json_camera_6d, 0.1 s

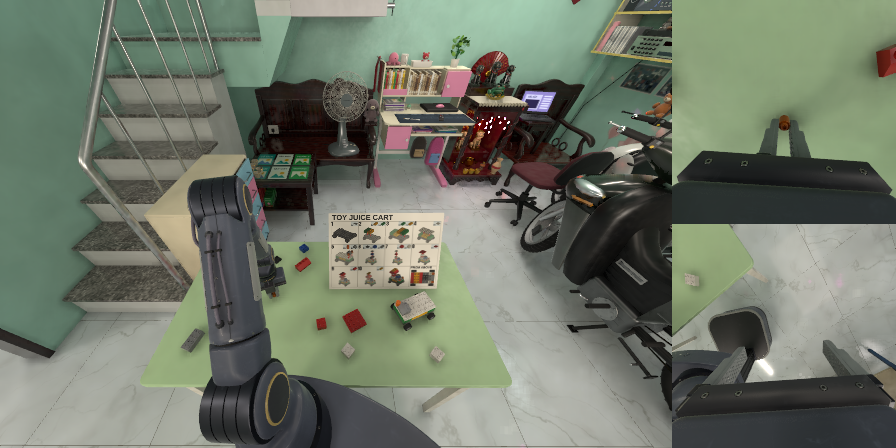R 504 383 306, 0 73 68, 87 34 -36, 110. L -234 264 844, 0 74 67, 94 -22 25, 15. Base. Camera 1504, 0 -74 -68
{"right": {"position": [0.504, 0.383, 0.306], "rotation": [0.498, -0.589, 0.637, 0.867, 0.340, -0.363], "gripper": 0.110}, "left": {"position": [-0.234, 0.264, 0.844], "rotation": [-0.331, -0.635, 0.698, 0.943, -0.223, 0.246], "gripper": 0.015}, "base": [0.000, 0.000, 0.000]}

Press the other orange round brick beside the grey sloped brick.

{"right": {"position": [0.504, 0.383, 0.306], "rotation": [0.498, -0.589, 0.637, 0.867, 0.340, -0.364], "gripper": 0.110}, "left": {"position": [-0.224, 0.250, 0.829], "rotation": [-0.331, -0.635, 0.697, 0.943, -0.223, 0.245], "gripper": 0.007}, "base": [0.000, 0.000, 0.000]}
